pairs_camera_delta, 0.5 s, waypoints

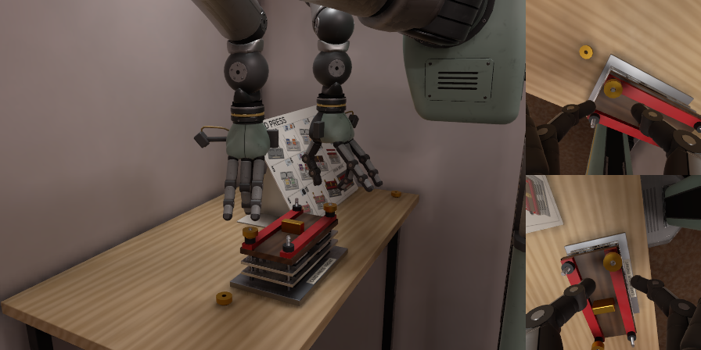R 141 12 974, 2 96 27, 79 15 -60, 40, tips 0 -30 145, 23 98 133, 0 28 146, -23 100 131. L -23 47 850, 2 96 27, 12 -27 96, 40, tips 0 30 144, 23 -99 133, 0 -28 146, -23 -100 132. Base. Camera 1250, -2 -96 -27

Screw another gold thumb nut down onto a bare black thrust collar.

R: position x=-1 y=-6 z=-1 rotation rx=+0.0 ry=+0.0 rz=-0.1 grip=+1 thumb thumb_x=+0 thumb_y=+0 thumb_z=+0 index index_x=+0 index_y=+4 index_z=-3 middle middle_x=+0 middle_y=+0 middle_z=-1 ring ring_x=+0 ring_y=+3 ring_z=-3 | L: position x=+0 y=-5 z=-2 rotation rx=-0.4 ry=+0.0 rz=+0.2 grip=+1 thumb thumb_x=+0 thumb_y=+0 thumb_z=+0 index index_x=+0 index_y=-3 index_z=-3 middle middle_x=+0 middle_y=+0 middle_z=+0 ring ring_x=+0 ring_y=-2 ring_z=-1 | base forward=+0 left=+0 turn_left=+0.0
